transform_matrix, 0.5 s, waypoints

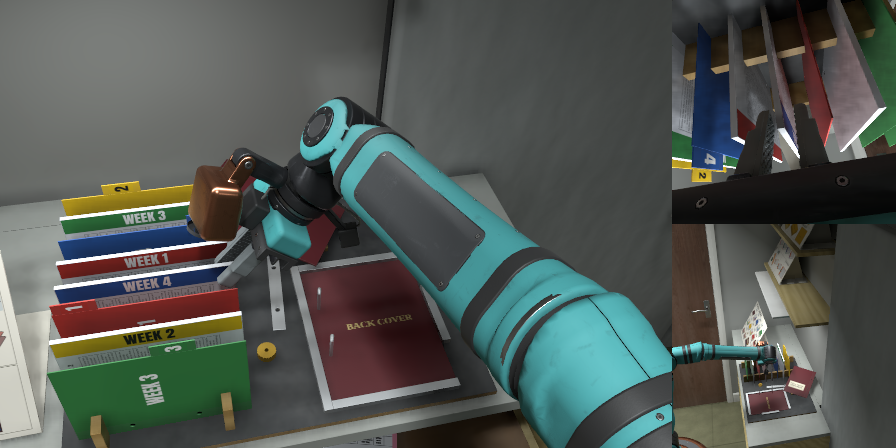R 691 -238 951, 42 48 -77, -75 66 0, 20. Base. Camera 294 137 1572, 38 -59 -71, -81 -58 5
matrix: -0.506 -0.755 0.417 0.691 -0.579 0.656 0.485 -0.238 -0.639 0.004 -0.769 0.951; gripper: 0.020
base: 0.000 0.000 0.000

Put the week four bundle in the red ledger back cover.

matrix: -0.502 -0.755 0.423 0.691 -0.580 0.656 0.482 -0.236 -0.641 -0.004 -0.767 0.950; gripper: 0.004
